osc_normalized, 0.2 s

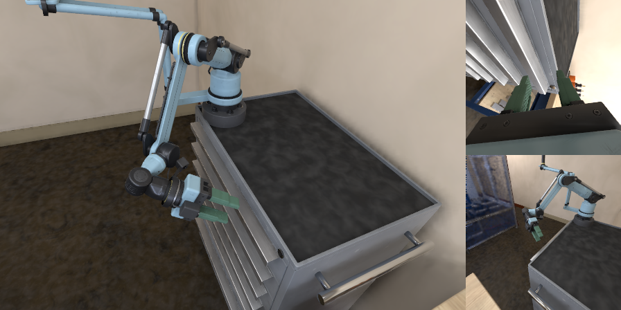R 411 -157 123, 33 84 -43, 10 42 90, 46. Camera 765 -334 630, -68 34 -65, 40 91 6

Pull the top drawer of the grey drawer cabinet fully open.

[-0.101, -0.025, -0.199, 0.089, -0.140, -0.052, 0.01]
